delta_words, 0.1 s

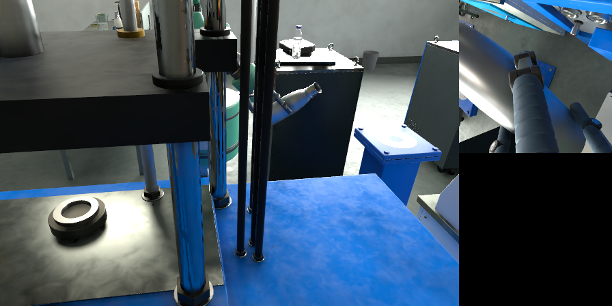R 181 476 1134, 70 71 -2, -29 26 -92, 96. Camera 644, 0 49 87, 100 0 0

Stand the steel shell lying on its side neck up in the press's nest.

R left 57 down 1 away 13 tipnear 1 ccw 7 tipleft 4 close 6
